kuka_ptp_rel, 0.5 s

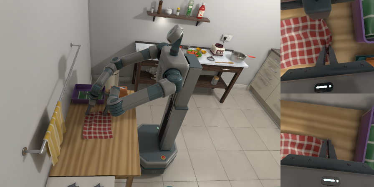R joints 67 2 -90 68 55 -67 -110, 701 105 24, 30 14 -94, 5 -99 -13, 5. L joints 76 24 -112 110 49 -76 101, 555 93 16, 31 8 -95, 5 -100 -6, 13. Torso joints 786. Base. Camera 486 1224 1238, -14 -75 -65, -99 7 13

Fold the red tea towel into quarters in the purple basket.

R: GRIP(6.7)
L: PTP_REL {A1 0.10, A2 0.01, A3 -0.06, A4 -0.12, A5 0.30, A6 -0.30, A7 -0.27}
L: GRIP(10.3)
